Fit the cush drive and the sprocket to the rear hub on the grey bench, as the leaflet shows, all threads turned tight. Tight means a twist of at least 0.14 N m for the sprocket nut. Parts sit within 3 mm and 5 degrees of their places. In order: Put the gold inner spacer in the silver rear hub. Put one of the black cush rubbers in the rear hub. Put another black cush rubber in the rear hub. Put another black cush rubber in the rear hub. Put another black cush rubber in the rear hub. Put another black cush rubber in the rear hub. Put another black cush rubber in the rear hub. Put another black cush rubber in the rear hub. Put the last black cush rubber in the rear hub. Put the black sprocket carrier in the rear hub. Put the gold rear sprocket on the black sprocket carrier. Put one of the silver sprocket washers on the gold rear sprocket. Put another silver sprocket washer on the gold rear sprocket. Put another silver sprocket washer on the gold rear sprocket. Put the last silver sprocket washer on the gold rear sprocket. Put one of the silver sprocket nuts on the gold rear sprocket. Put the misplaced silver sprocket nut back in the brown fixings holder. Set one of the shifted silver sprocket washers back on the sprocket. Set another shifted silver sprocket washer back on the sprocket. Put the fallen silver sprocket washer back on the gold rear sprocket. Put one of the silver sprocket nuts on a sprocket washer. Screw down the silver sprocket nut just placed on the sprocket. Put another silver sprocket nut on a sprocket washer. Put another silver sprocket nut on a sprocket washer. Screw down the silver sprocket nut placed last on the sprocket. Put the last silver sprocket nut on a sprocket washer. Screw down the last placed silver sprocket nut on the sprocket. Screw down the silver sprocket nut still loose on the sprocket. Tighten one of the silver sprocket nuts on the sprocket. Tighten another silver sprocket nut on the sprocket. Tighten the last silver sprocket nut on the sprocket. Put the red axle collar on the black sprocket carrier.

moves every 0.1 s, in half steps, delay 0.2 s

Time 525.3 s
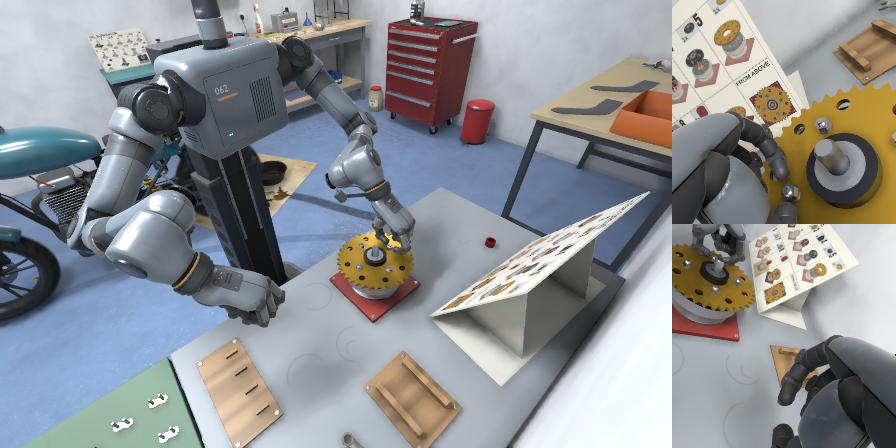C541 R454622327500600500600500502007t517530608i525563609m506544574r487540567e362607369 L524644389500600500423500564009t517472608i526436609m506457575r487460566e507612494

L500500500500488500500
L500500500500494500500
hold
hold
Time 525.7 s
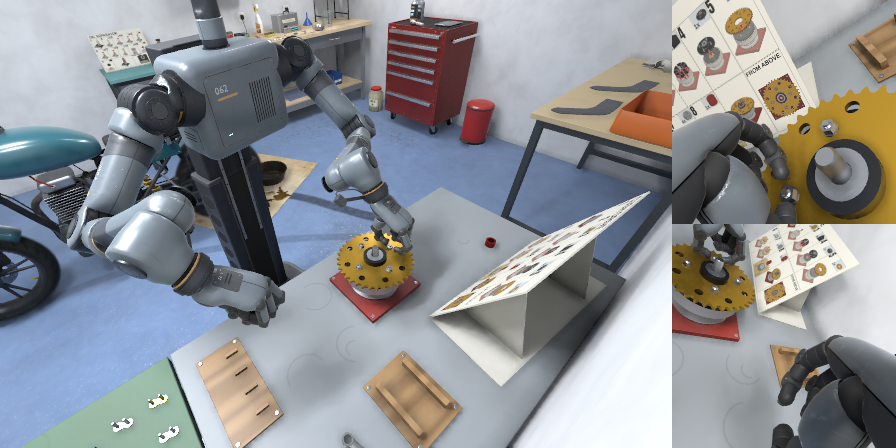C541 R454622327500600500600500502007t517530608i525563609m506544574r487540567e362607369 L524644388500600500416500555009t517472608i526436609m506457575r487460566e506613491

Lt500495499i499505500
hold
hold
Lt500503500i499505500
Li499505500
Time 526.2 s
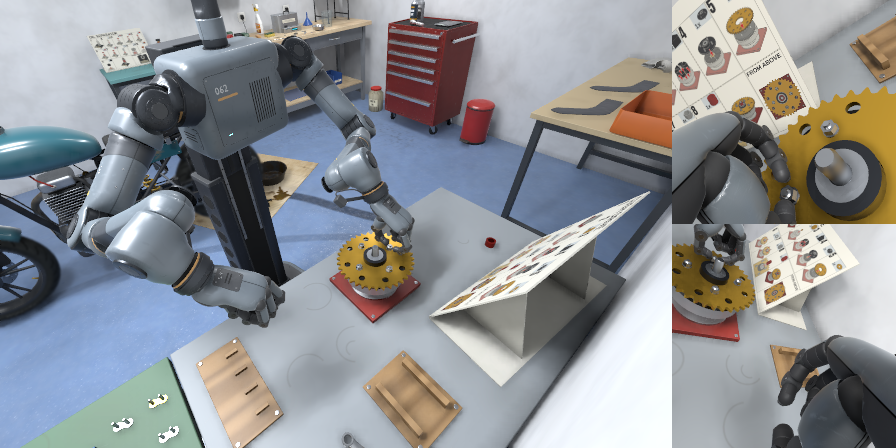C541 R454622327500600500600500502007t517530608i525563609m506544574r487540567e362607369 L524644388500600500416500555005t517469608i525439609m506457575r487460566e506613491

hold
Lt500501500i500500499
Lt501492497i499506496m500500499r500500499
Lt503481492i499515490m500500497r500500497
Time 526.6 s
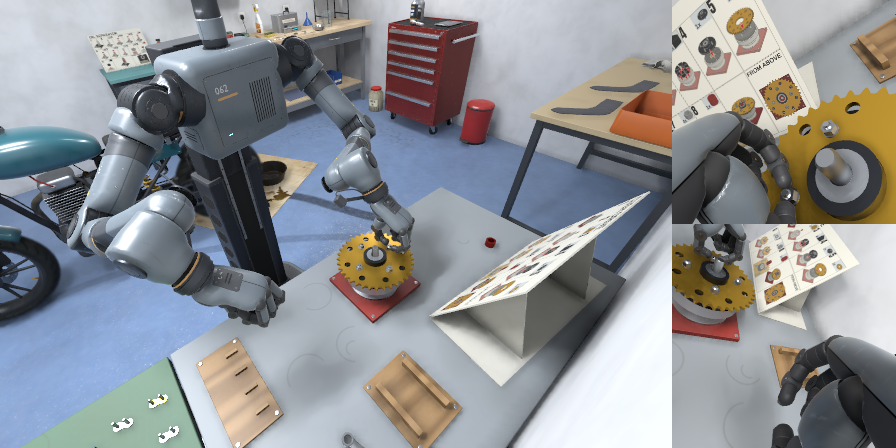C541 R454622327500600500600500502007t517530608i525563609m506544574r487540567e362607369 L524644388500600500416500555005t517471608i525444609m506457575r487460566e506613491

Lt504474486i498521483
Lt504476487m500500497r500500497
Lt505474485i498524481m500500497r500500497
Lm500500497
